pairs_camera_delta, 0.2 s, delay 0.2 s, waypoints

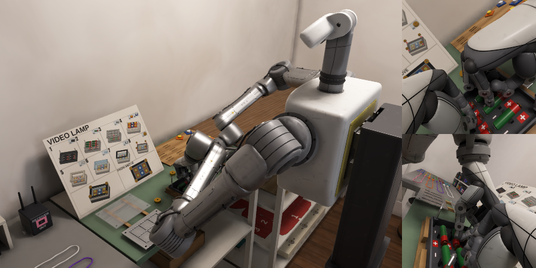R -16 173 1421, -32 94 10, -82 -22 -53, 0, tips 22 47 87, 19 50 134, 7 47 80, -11 43 71. L -43 189 1388, 12 91 40, 67 23 -71, 0, tips 18 -48 130, 18 -56 133, 7 -48 68, -11 -47 60. Base. Camera 830, 1 -89 -45

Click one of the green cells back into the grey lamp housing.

R: position x=+2 y=+13 z=+7 rotation rx=+0.7 ry=+0.6 rz=-0.7 thumb thumb_x=+1 thumb_y=+0 thumb_z=+0 index index_x=+1 index_y=-4 index_z=-2 middle middle_x=+0 middle_y=-1 middle_z=+1 ring ring_x=+0 ring_y=+0 ring_z=+0 | L: position x=-1 y=-5 z=-2 rotation rx=-0.1 ry=+0.1 rz=+0.0 thumb thumb_x=-1 thumb_y=+3 thumb_z=+4 index index_x=-1 index_y=-4 index_z=+3 middle middle_x=-1 middle_y=+1 middle_z=+13 ring ring_x=+0 ring_y=+4 ring_z=+11 | base forward=+0 left=+0 turn_left=+0.0
